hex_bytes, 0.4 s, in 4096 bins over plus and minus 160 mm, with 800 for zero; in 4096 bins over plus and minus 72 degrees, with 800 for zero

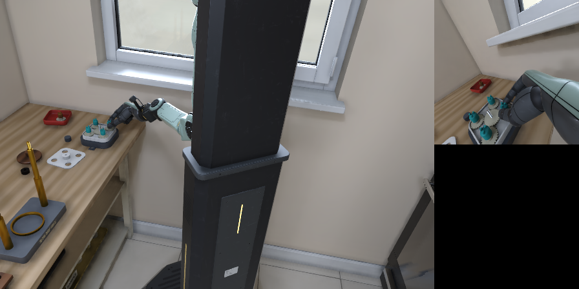R -384 772 1262, -79 59 -18, -23 0 97, 4, tips 20 40 149, 21 73 150, 8 54 76, -14 52 68. Base. Camera 841, 4 56 83, 100 -8 0

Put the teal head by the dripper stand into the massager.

7EF7FF811800800800FFF800800800800800800800800800800800800800800800
